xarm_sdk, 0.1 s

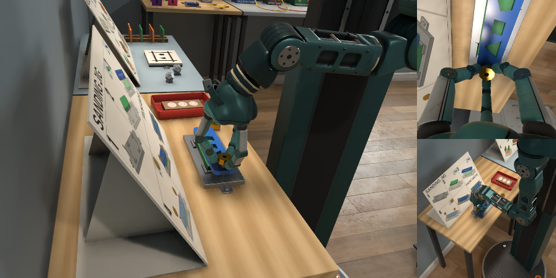R 119 -297 60, 0 0 -100, 6 100 0, 23, tips 0 -20 152, 18 10 152, -16 9 152. Base. Camera 673 -388 432, -86 8 -51, 5 100 9
arm.set_servo_cartesian([118.7, -296.9, 59.9, 179.8, 0.1, 176.7])
arm.set_gripper_position(132)
arm.move_thumb(0.0, -20.1, 151.9)
arm.move_index(17.6, 10.1, 152.4)
arm.move_middle(-16.3, 9.4, 152.2)
base.move(0.0, 0.0, 0.0)

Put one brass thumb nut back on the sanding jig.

arm.set_servo_cartesian([119.3, -296.1, 55.8, 179.9, 0.1, 176.7])
arm.set_gripper_position(45)
arm.move_thumb(0.0, -7.9, 146.2)
arm.move_index(0.2, 0.5, 143.0)
arm.move_middle(-0.3, 0.4, 143.9)
